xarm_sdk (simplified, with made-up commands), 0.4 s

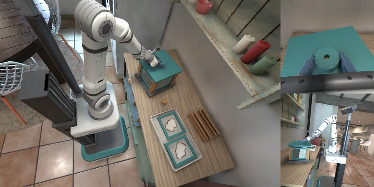R 519 195 235, 82 9 -57, 11 -99 0, 58. Base. Camera 124 -370 880, 24 46 -86, 96 -27 13
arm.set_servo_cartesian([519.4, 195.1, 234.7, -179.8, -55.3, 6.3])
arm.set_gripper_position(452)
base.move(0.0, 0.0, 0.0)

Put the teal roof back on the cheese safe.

arm.set_servo_cartesian([518.9, 195.5, 213.5, -179.8, -55.4, 6.2])
arm.set_gripper_position(375)
